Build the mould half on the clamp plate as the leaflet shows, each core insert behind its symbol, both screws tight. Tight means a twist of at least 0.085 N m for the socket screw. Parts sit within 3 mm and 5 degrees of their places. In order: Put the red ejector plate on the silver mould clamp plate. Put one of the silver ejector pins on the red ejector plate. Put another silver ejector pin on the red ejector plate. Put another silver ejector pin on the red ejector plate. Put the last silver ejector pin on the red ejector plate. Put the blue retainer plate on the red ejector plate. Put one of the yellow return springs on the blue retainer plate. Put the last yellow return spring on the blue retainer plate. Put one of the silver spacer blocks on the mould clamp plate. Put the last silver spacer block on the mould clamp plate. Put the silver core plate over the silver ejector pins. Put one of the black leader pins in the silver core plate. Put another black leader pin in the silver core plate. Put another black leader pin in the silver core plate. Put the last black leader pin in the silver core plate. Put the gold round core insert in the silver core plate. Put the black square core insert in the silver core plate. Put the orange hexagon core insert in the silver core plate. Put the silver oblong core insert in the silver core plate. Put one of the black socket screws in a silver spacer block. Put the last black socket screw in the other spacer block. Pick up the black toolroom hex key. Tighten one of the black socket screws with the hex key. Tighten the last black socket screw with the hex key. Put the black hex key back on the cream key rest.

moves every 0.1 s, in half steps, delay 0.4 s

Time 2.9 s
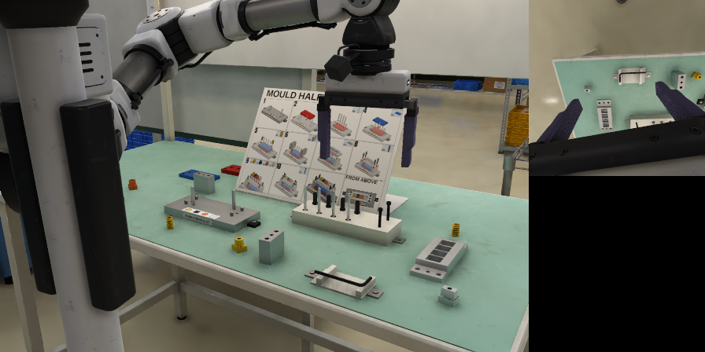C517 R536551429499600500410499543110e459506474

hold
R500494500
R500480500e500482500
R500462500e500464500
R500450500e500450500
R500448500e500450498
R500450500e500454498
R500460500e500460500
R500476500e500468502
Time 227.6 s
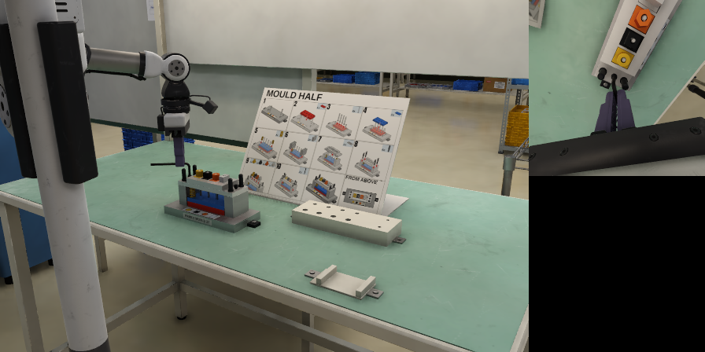C517 R447584543499600497494497400004e367512505

R518500509500616500500
R520500505500616500500
R520500501500618500500
R520500497500618500500
R520500493500618500500
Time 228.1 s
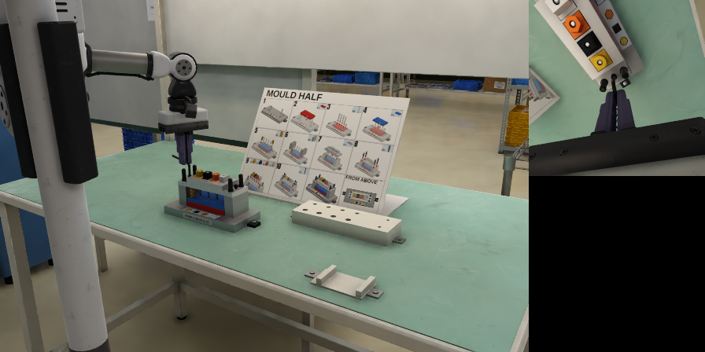C517 R450584547497600499412497452004e371515508

R517500489500614500500
R513500487500598498500
R509500489500578498500
R504496494500546500500
R502490498500514500500
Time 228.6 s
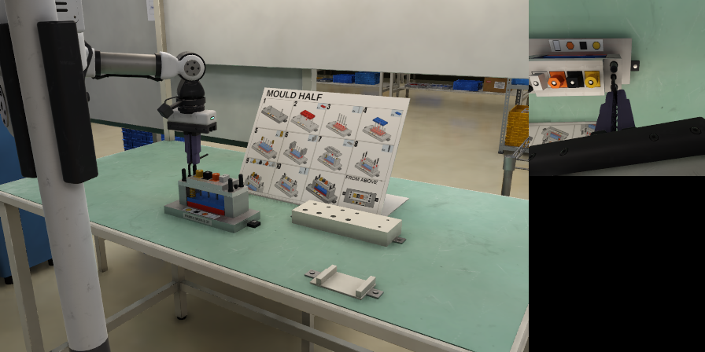C517 R455584546497600501418497557004e374517510

R498486504500474500500
R492486508500440500500
R487494511498408500500
R483498513500388500500
R480500509500378500500
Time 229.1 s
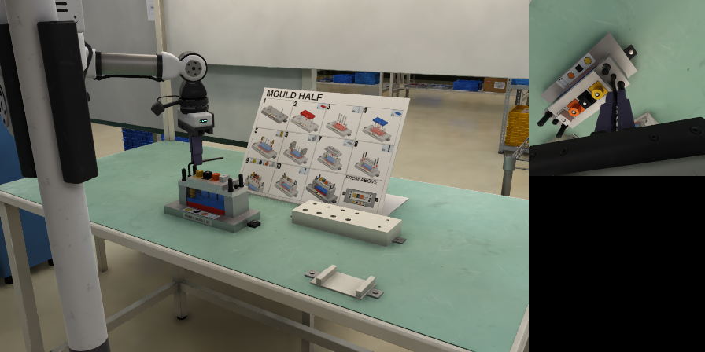C517 R457583545499600502450497587004e374517510

R478500505500376500500e490494493
R478500501500374500500e485498491
R478500497500374500500
R482498491500374500500
R481500487500374500500
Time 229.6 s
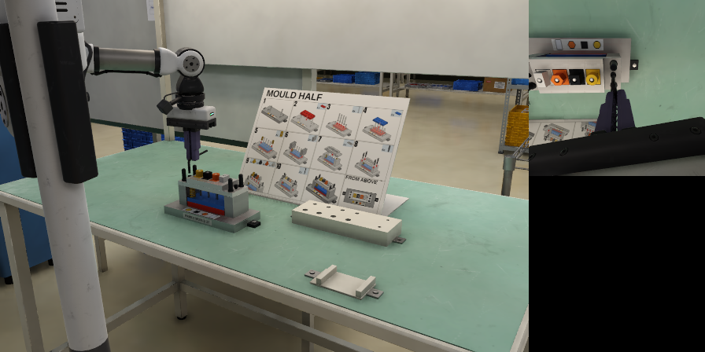C517 R454582547497600501404497529004e373515510

R485500483500374500500
R489500481500374500500
R495500478500374500500
R499500478500374500500
R503500478500374500500
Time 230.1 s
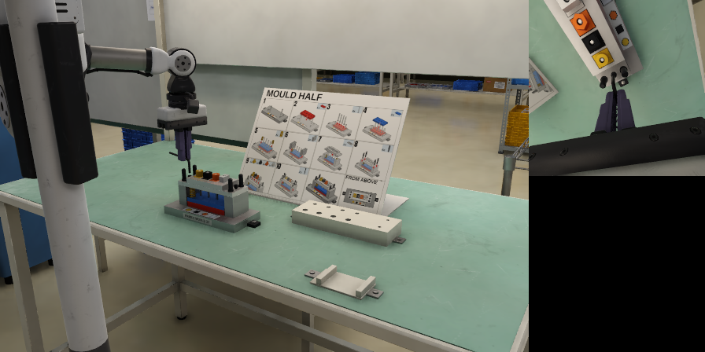C517 R448582546497600498438497421004e369512506

R507500480500374500500
R513500481500374500500
R517500483502374500500e506482500
R519500489502374500500
R522500493500374500500
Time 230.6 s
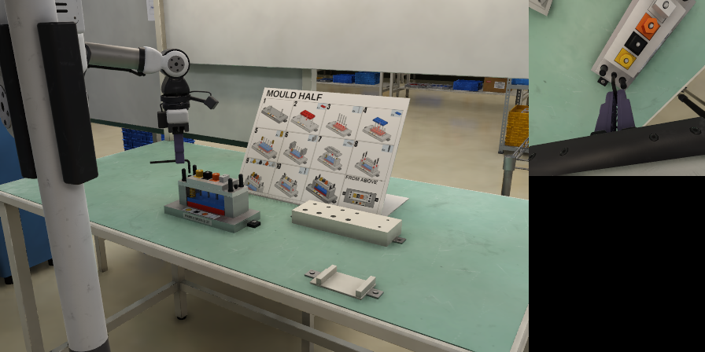C517 R447582541499600497531497405004e367508504

R522500497500374500500
R522500501500374500500
R520500507500374500500
R519498511500378500500e524482509
R517500511502394500500e513510511
